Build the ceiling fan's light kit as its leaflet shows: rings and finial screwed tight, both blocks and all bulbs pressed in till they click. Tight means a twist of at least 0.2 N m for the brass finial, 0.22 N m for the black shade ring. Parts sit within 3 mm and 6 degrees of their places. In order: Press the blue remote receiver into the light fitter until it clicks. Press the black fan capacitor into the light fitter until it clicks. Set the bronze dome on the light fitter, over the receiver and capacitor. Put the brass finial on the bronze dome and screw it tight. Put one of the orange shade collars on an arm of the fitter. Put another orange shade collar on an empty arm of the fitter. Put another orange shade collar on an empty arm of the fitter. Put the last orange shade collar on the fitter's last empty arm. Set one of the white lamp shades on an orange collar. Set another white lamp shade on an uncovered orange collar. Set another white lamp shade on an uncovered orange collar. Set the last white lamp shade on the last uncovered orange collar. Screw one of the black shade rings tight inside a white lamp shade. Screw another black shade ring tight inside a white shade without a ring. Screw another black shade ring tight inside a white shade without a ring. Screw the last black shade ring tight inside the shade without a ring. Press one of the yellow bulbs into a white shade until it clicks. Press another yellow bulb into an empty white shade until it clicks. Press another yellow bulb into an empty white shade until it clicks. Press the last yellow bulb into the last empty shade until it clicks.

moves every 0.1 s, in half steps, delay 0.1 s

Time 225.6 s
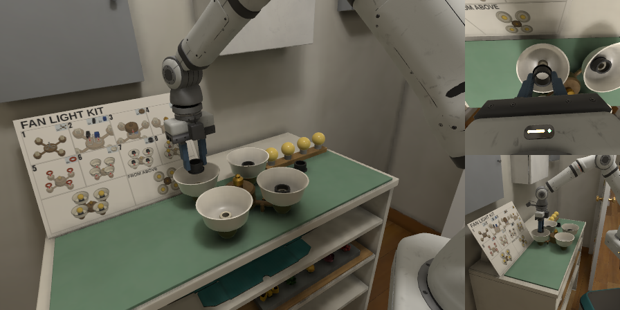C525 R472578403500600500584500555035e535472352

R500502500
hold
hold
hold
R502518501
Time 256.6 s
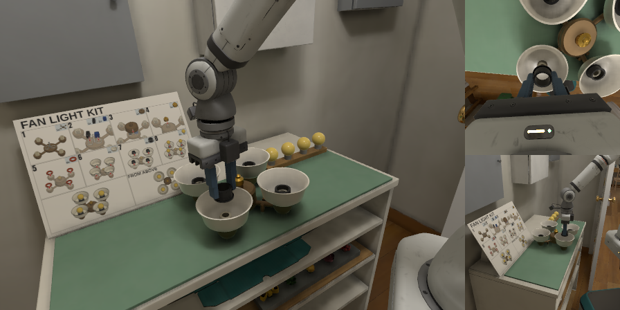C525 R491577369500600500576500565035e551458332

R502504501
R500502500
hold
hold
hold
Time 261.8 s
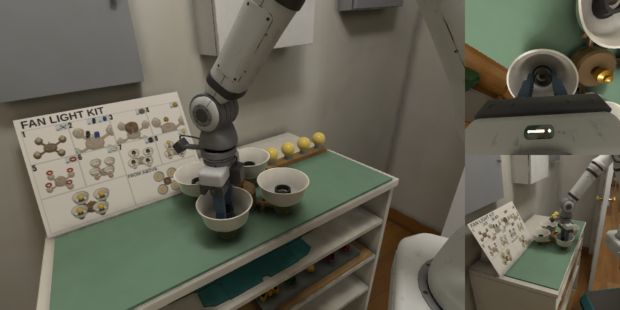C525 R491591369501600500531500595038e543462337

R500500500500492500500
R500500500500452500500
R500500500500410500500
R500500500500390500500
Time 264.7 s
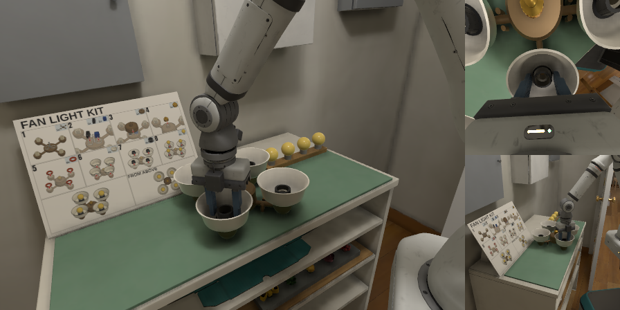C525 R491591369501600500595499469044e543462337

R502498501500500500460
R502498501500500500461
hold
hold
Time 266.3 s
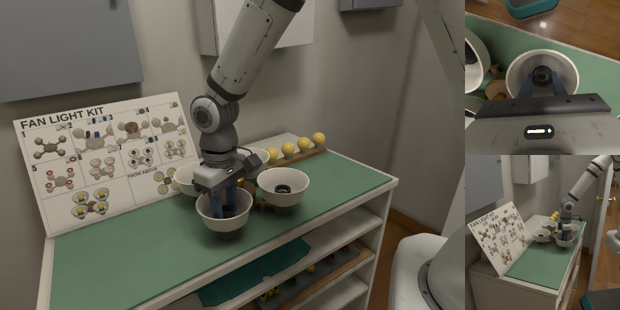C525 R491591369500600500428500430035e543462337

R500498500500614500500
R502498501498614499500
R502498501500616500500
R502498501500616500500
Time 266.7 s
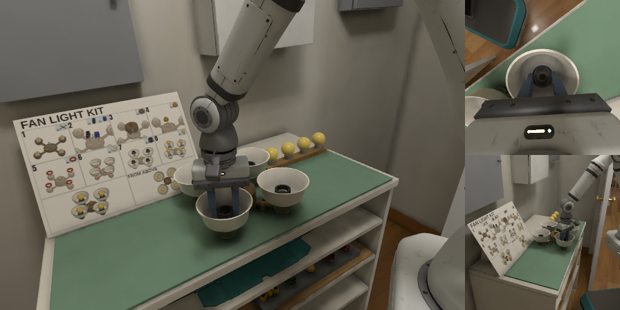C525 R491591369500600500400500508035e543462337

R502498501498614499500
R502498501500614500500
R502498501500614500500
R502498501498614499500
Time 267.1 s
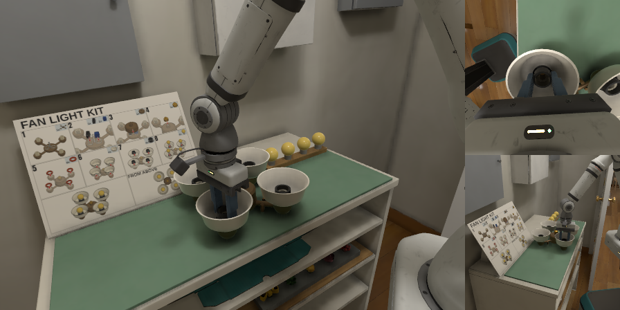C525 R491591369500600500441500581035e543462337

R502498501498614499500
R500498500500616500500
R500498500500590500500
R500498500500544500500
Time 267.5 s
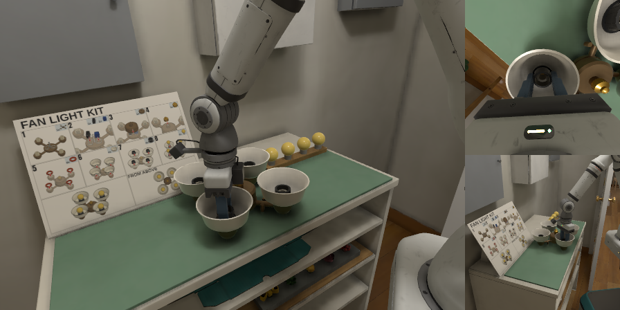C525 R491591369501600500521500598035e543462337

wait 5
R500496500
hold
hold
R500496500500500500510
R500496500500500500509
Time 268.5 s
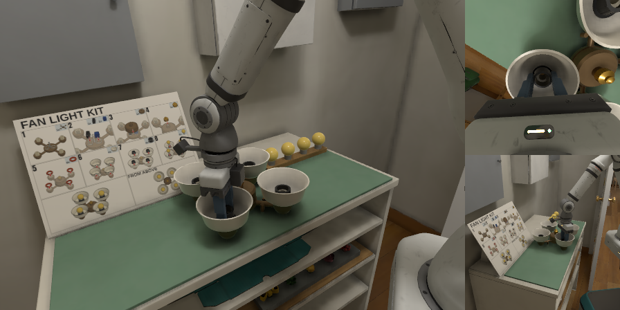C525 R491591369501600500531500595035e543462337

hold
hold
R502500501500474500500
R502500501500428500500
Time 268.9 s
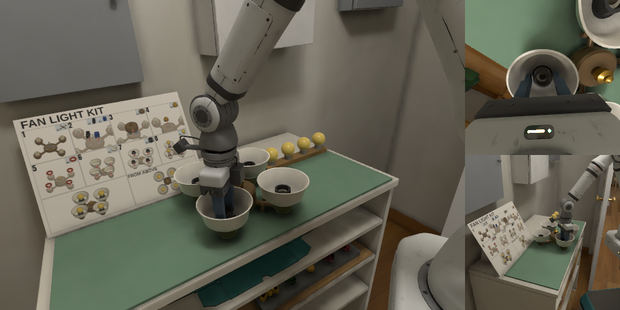C525 R491591369501600500529500596044e543462337

R501500498500398500500
R501500498500388500500
R500500500500386500500
R500500500500384500500
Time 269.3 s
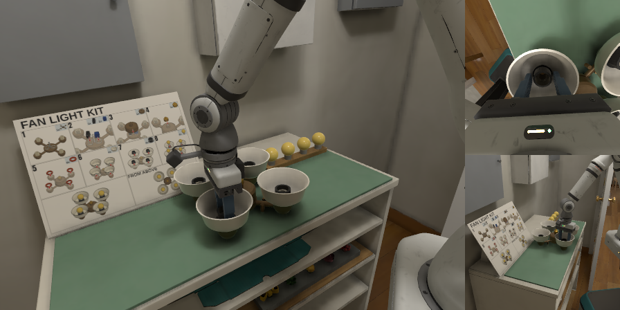C525 R491591369500600500456500590044e543462337

R500500500500384500500
R500500500500386500500
R500500500500386500500
R500500500500386500500
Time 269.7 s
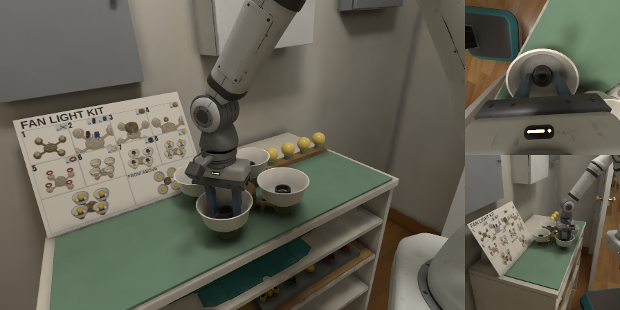C525 R491591369500600500403500525044e543462337

R500500500500386500500
R500500500500386500500
R500500500500386500500
R500498500500386500500
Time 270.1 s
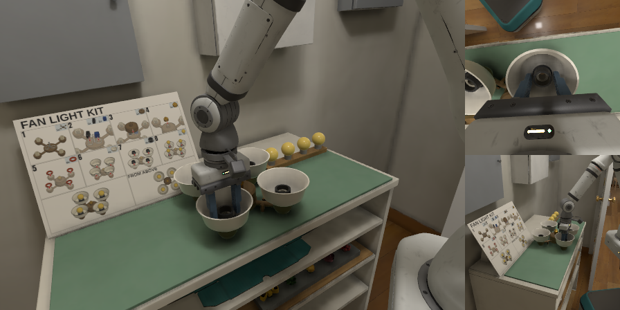C525 R491591369500600500417500444044e543462337

R502498501500384500500
R502500501500384500500
R500500500500386500500
R500500500500386500500
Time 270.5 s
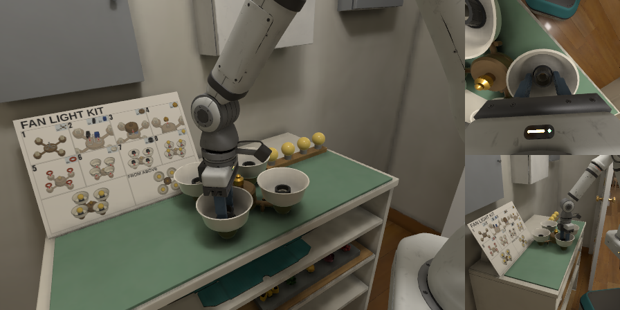C525 R491591369500600499489499401044e543462337

R500500500500386500500
R500500500502386501500
R500498500502386501500
R501498498500384500500
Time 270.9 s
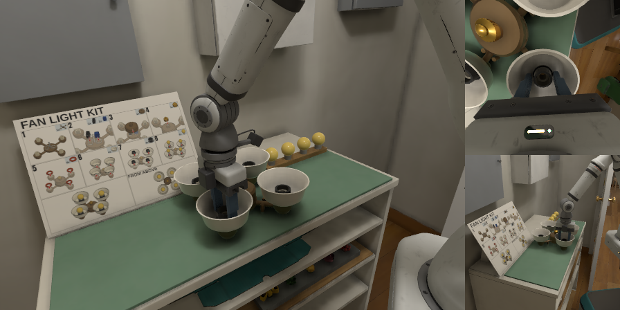C525 R491591369500600500568500426044e543462337

R500500500500410500500
R500500500500456500500
hold
hold
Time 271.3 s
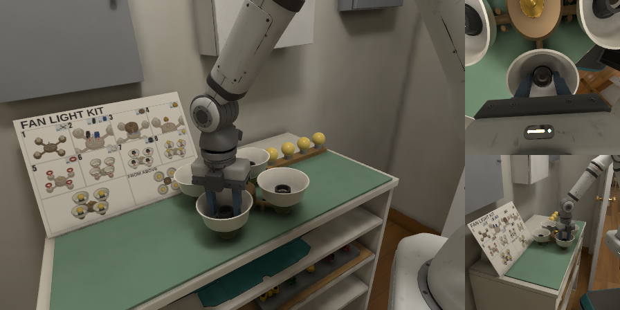C525 R491591369501600500595499470044e543462337

R500500500
hold
hold
R500502500
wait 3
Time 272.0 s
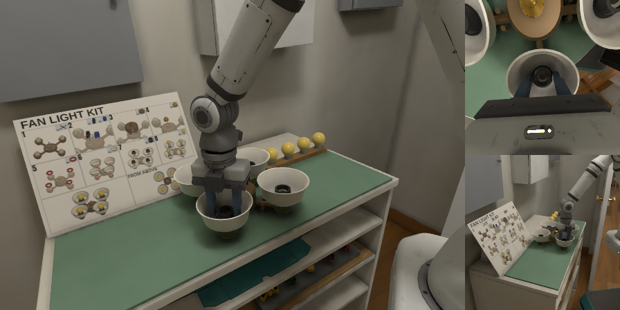C525 R491591369501600500595499469044e543462337

R500500500500500500460
R500500500500500500460
R500500500500500500460
R500498500500500500463
hold
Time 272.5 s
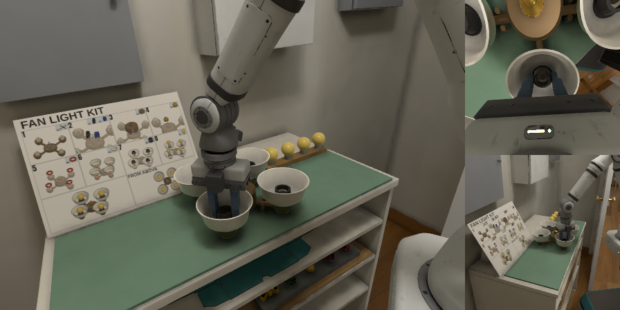C525 R491591369501600500595499470035e543462337

hold
R500498500500526500500
R500498500500572500500
R500498500500604500500
R500498500500612500500
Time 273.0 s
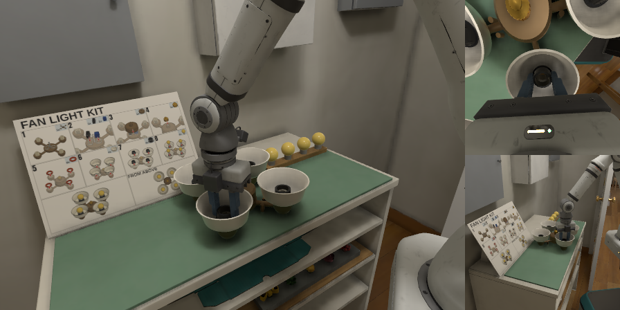C525 R491591369501600500585499447035e543462337

R500498500500614500500
R500498500500614500500
R500498500500614500500
R500498500500616500500
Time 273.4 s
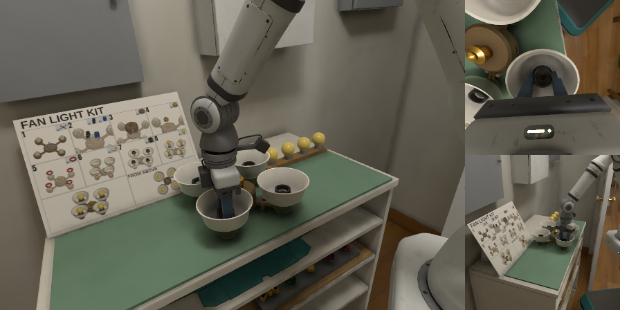C525 R491591369500600500517500401035e543462337

R500498500500616500500
R500498500500614500500
R500498500498614499500
R500498500498614499500
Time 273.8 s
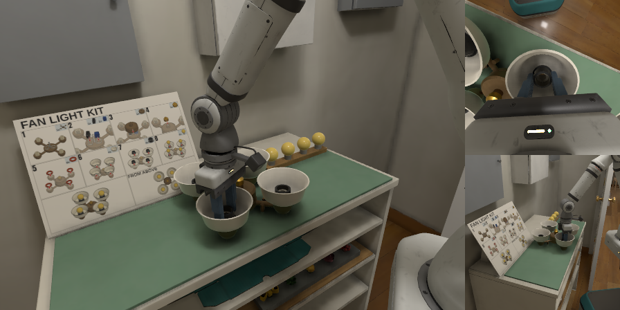C525 R491591369500600500436500423035e543462337

R500498500498616499500
R500498500498616499500
R500498500498614499500
R500498500498614499500
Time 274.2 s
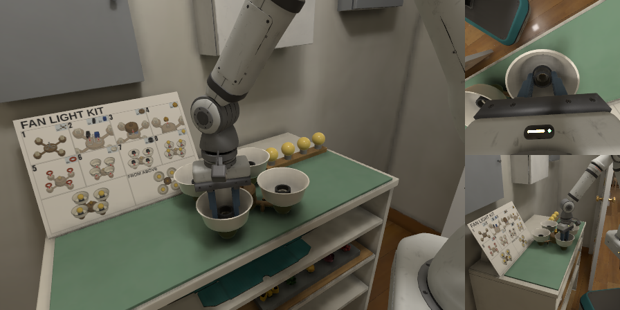C525 R491592369500600500400500498035e543462337

R500498500498614499500
R500498500498616499500
R500498500498616499500
R502498501498614499500
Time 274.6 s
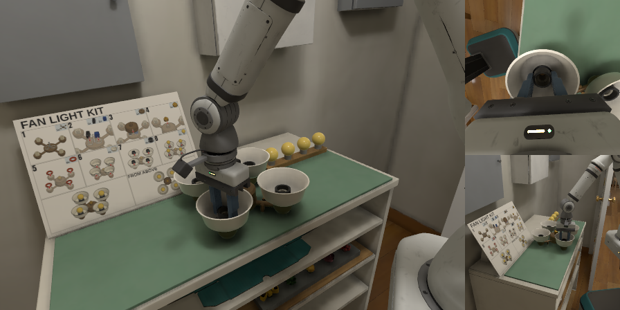C525 R491592369500600500433500574035e543462337

R502498501498614499500
R502498501498616499500
R500498500498590499500
R500498500498544499500
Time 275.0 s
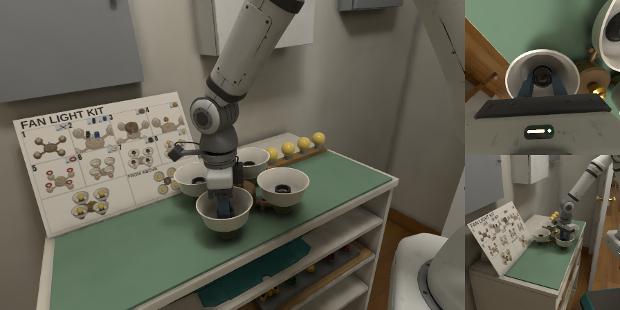C525 R491592369501600500512500599035e543462337

hold
hold
R500498500499500502510
R500498500499500502509
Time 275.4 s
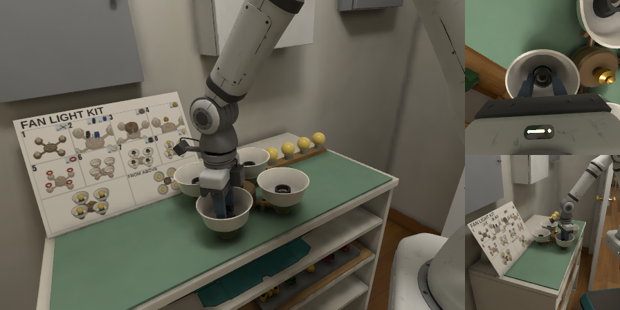C525 R491592369501600500531499595035e542463337

hold
hold
R503500499498492499500
R503500499498452499500
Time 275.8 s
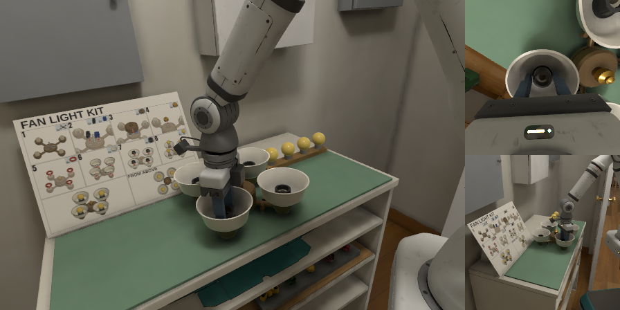C525 R491591369500600500531500595044e543462337

R500500500500412500500
R500500500500392500500
R500500500500388500500
R500500500500388500500
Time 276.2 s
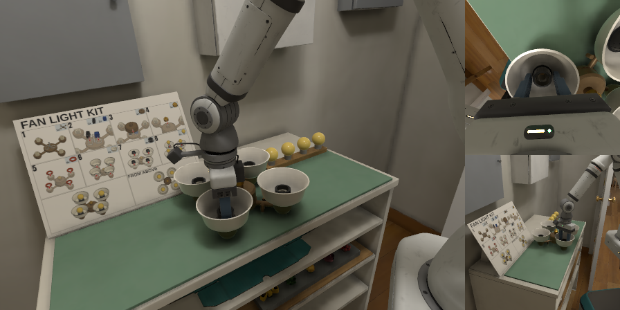C525 R491592369501600500477500597044e543462337

R500498500499388502500
R500498500499388502500
R500500500500388500500
R500500500500388500500
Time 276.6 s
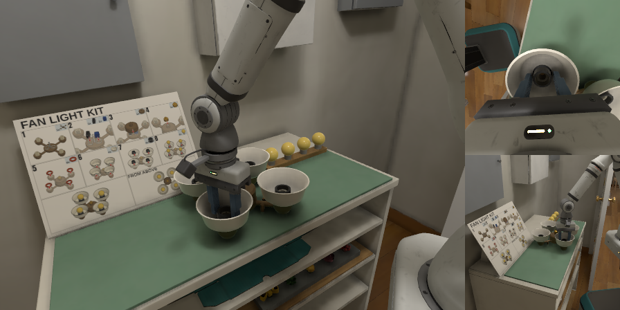C525 R491591369500600500412500548044e543462337

R500500500500388500500
R500500500500388500500
R501500498500388500500
R500500500500388500500
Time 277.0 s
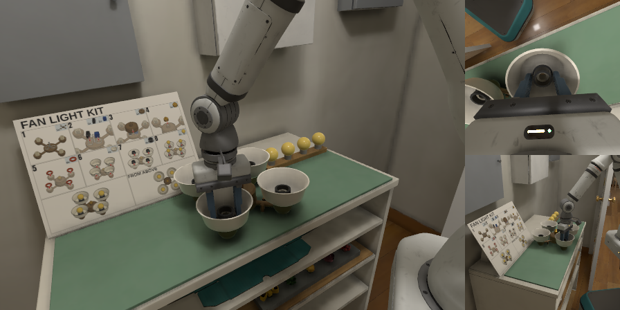C525 R491592369501600500406500467044e543463337

R500498500500388500500
R500498500500388500500
R500500500499388502500
R500500500499388502500
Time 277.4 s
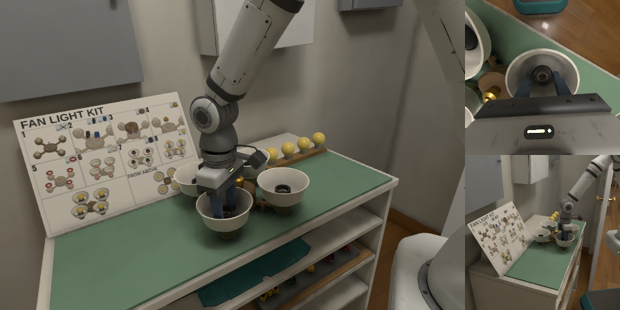C525 R491591369501600500462500408044e543462337

R502500501500388500500
R500500500502388501500
R500500500502396501500
R500498500500434500500
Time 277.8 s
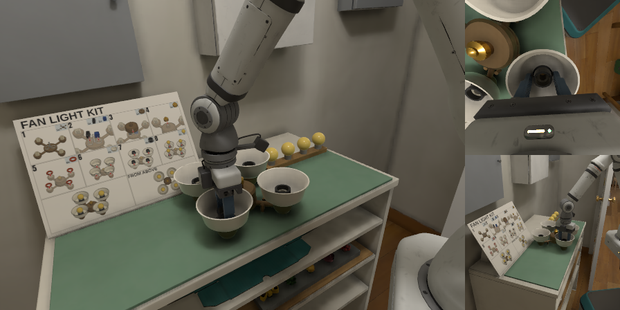C525 R491592369500600500543499410044e543462337

hold
R500500500
hold
R500500500500500500460
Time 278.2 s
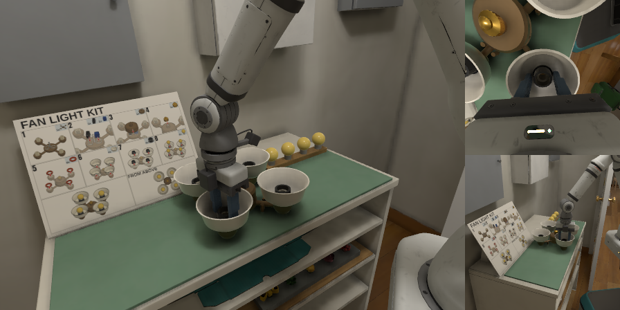C525 R491591369501600500567499426044e543462337

R500500500500500500460
R500500500500500500460
R500500500500500500460
R500500500500500500490
R500500500500500500490
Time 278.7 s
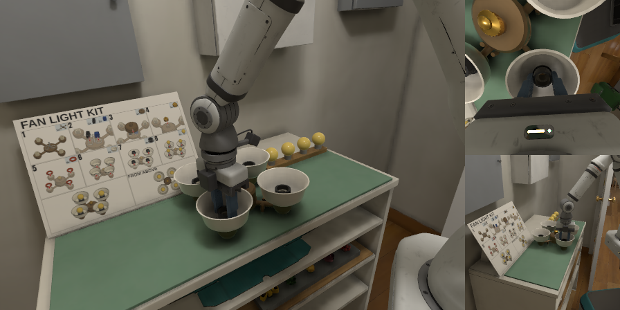C525 R491592369501600499567499426035e543463337

R500500500500508500490
R500500500500548500500
R500500500500592500500
R500500500500614500500
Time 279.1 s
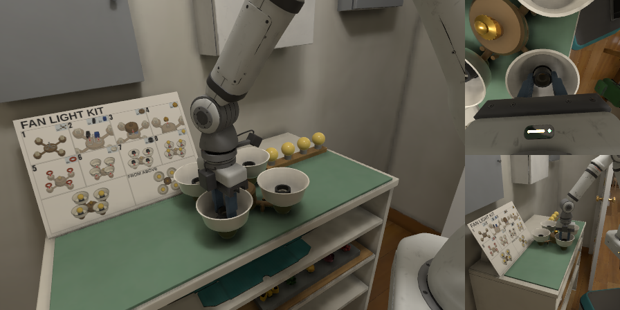C525 R491592369501600499555499417035e543463337

R500500500500618500500
R500500500500618500500
R500500500501616498500
R500500500501616498500
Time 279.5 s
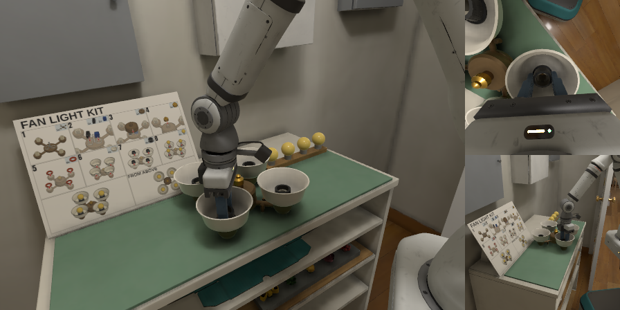C525 R491592369500600500473500404035e543462337

R500500500500618500500
R500500500498618499500
R500500500498616499500
R500500500498616499500
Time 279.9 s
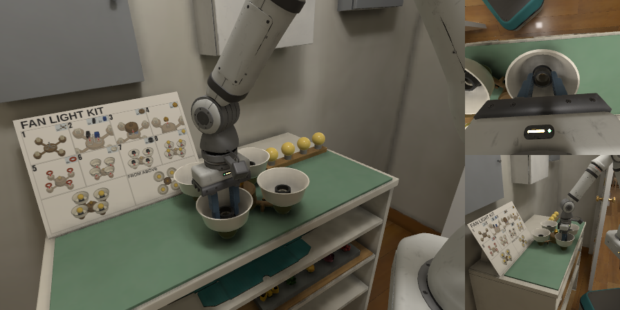C525 R491592369500600500409500459035e543462337

R500498500498618499500
R500498500498618499500
R500498500498618499500
R500498500498618499500
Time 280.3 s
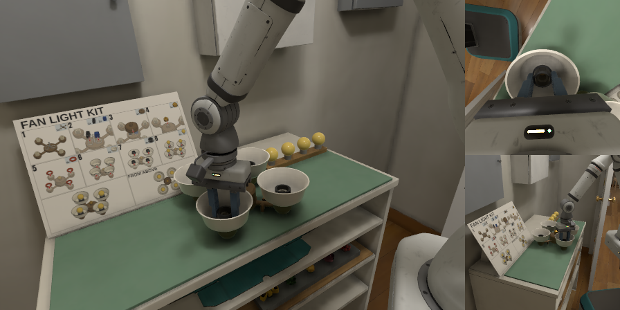C525 R491592369500600500410500544035e543462337

R500498500498618499500
R500498500498616499500
R500498500498608499500
R500498500497570501500
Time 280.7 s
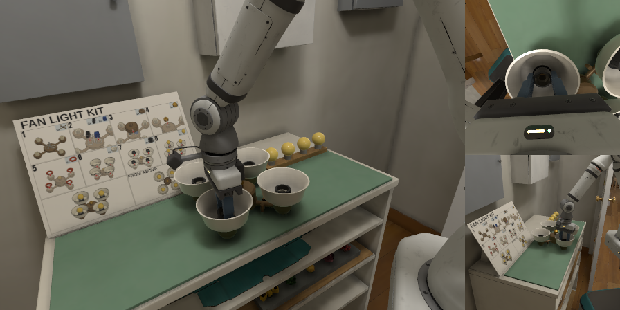C525 R491592369501600501476500597035e543462337

hold
hold
hold
hold
hold
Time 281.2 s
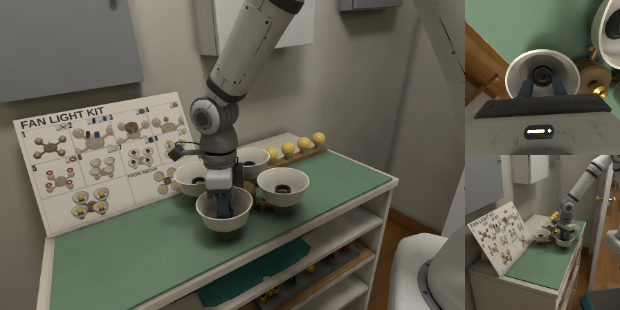C525 R491592369501600500505500600035e542463337

R502496501
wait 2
R502496501498520499500
R502496501498532499500
R502496501499526502500
R502496501499514502500
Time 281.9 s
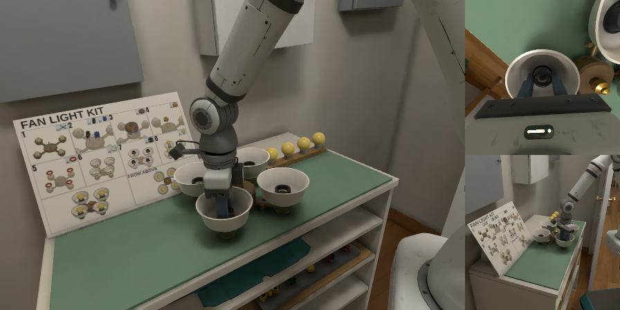C525 R491592369501600500514500599035e542463337

hold
hold
R500496500500504500510
R500496500500504500509
hold
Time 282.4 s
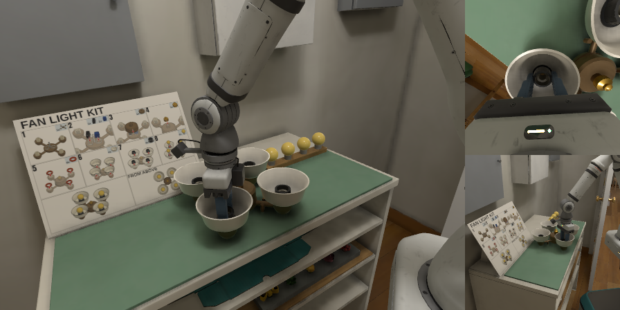C525 R491592369500600500519500598035e543462337

hold
hold
hold
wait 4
R500502500
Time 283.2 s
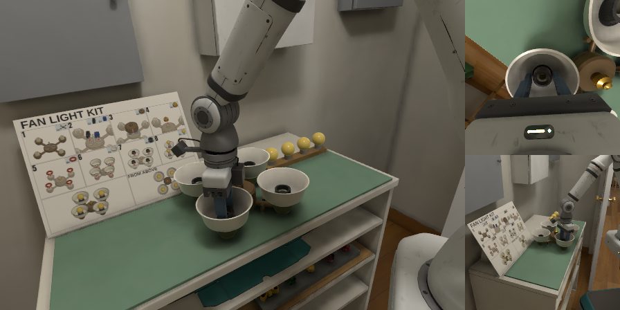C525 R491591369500600500520500598044e543462337

hold
hold
hold
R500470500500500500514
R502438501
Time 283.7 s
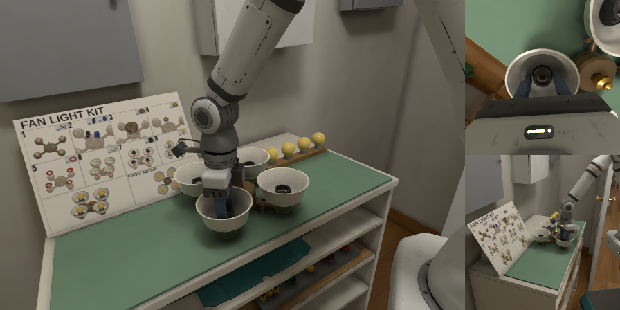C525 R491592369500600500520500598044e543462337

R506410507
R512396518
R525402543
R540420568
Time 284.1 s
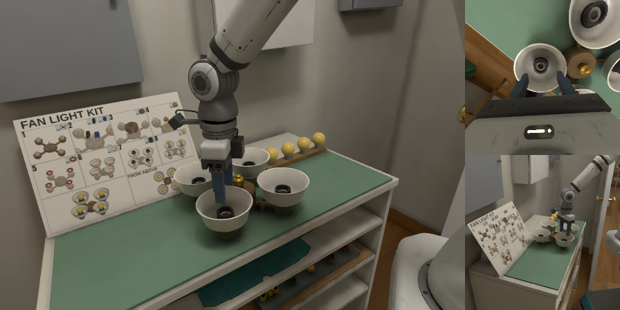C525 R492574371500600500520500598058e553457332

R554458591
R562492603
R566514609
R565524611
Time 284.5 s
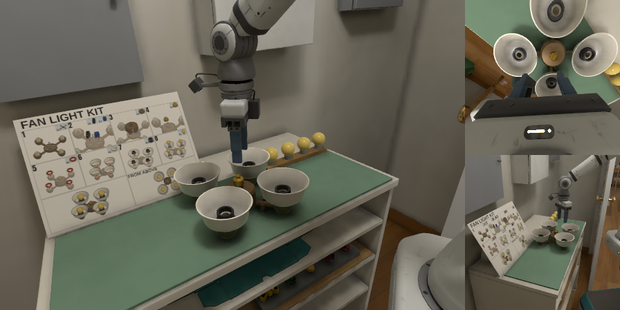C525 R503564389500600499520501598058e560456335

R567528612
R567526612
R568526610503502499500
R566528609
